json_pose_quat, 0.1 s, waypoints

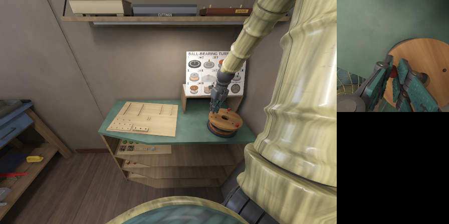R 519 -578 155, 0 1 -100, -30 -95 -1, 12. Camera 126 -40 613, 69 -36 -63, -46 -89 0
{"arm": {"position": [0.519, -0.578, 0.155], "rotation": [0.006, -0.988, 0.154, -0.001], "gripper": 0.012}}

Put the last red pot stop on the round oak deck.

{"arm": {"position": [0.520, -0.579, 0.153], "rotation": [0.004, -0.988, 0.153, 0.001], "gripper": 0.000}}
